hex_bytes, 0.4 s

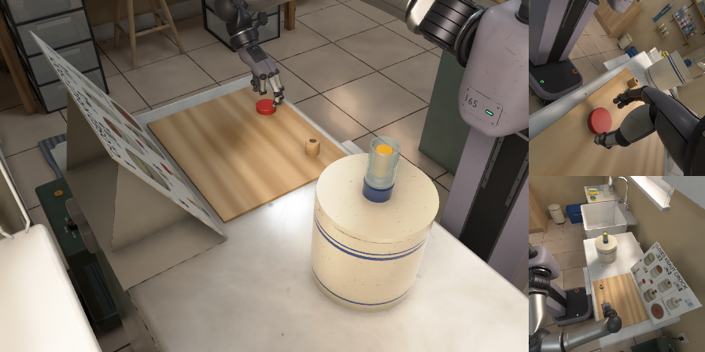R -7 634 949, 0 100 0, 63 0 -77, 60, tips 13 3 104, 20 76 106, 5 76 105, -8 34 55. Base. Camera 684, -1 68 73, 100 2 0

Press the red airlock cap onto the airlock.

7FC803917800800800429800800800800800800800800800800800800800800800
